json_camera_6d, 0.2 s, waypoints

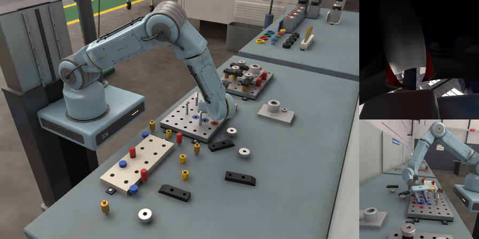R 150 -43 1191, 7 0 100, -100 -6 7, 37. Base. Camera 667, 0 -83 -56
{"arm": {"position": [0.150, -0.043, 1.191], "rotation": [-0.058, 0.998, 0.007, -0.996, -0.059, 0.066], "gripper": 0.037}, "base": [0.000, 0.000, 0.000]}

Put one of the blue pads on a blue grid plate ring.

{"arm": {"position": [0.149, -0.048, 1.188], "rotation": [-0.057, 0.998, 0.006, -0.996, -0.058, 0.066], "gripper": 0.037}, "base": [0.000, 0.000, 0.000]}
